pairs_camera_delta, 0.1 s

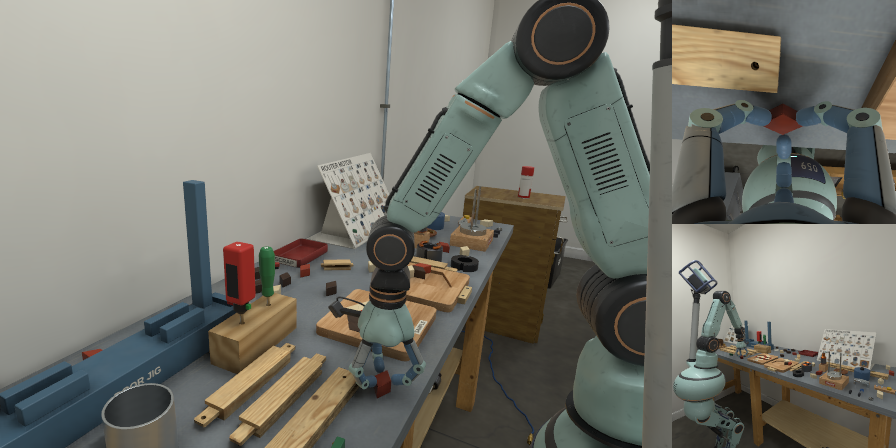R 80 269 740, -2 96 29, 80 -15 57, 31, tips 0 -24 132, 20 12 132, -20 12 132. Base. Camera 487, 2 -96 -29

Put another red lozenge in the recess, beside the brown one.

position x=+0 y=+0 z=+0 rotation rx=+0.0 ry=-0.1 rz=+0.2 grip=-8 thumb thumb_x=+0 thumb_y=+3 thumb_z=+0 index index_x=-5 index_y=-2 index_z=+0 middle middle_x=+5 middle_y=-2 middle_z=+0
